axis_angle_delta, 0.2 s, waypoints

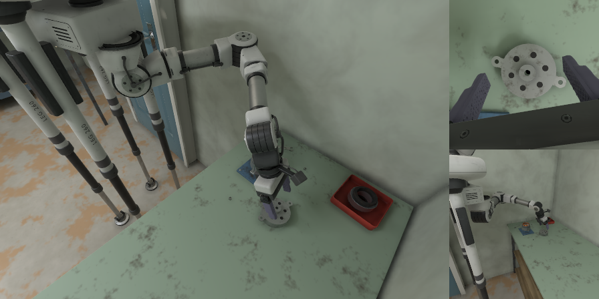R 770 -70 87, 41 -5 -91, -13 -99 -1, 92. Base. Camera 751 -406 624, -29 61 -74, 90 44 1

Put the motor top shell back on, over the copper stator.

position: 0.0 -0.1 -1.3; rotation: -0.37 -0.57 -0.73 0.8
base: 0.0 0.0 0.0
